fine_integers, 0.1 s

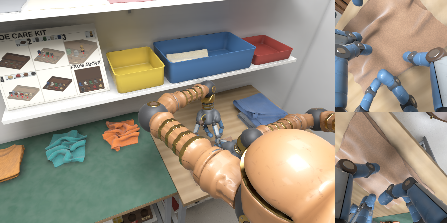R 476 8 71, 34 0 -94, 0 100 0, 76, tips 0 -47 179, -20 0 142, 0 48 179, -68 0 179. L 644 8 71, -33 0 -94, 0 100 0, 76, tips 0 48 179, 68 0 179, 0 -48 179, 20 0 142. Base. Camera -34 492 920, 73 -26 -64, -34 -94 1
47601,832,7139,-47,27932,6,7558,0,-4740,17869,-2038,0,14171,-37,4778,17862,-6814,13,17876,64395,809,7137,13,-28029,50,7585,0,4760,17852,6797,16,17901,-30,-4785,17856,2032,3,14212,0,0,0

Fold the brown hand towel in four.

47645,914,6481,-56,27956,9,7577,0,-4764,17875,-2027,-3,14192,-36,4769,17867,-6984,27,17876,64407,754,6458,21,-28045,49,7548,0,4752,17854,7004,1,17900,-31,-4748,17846,2033,8,14211,2,5,0
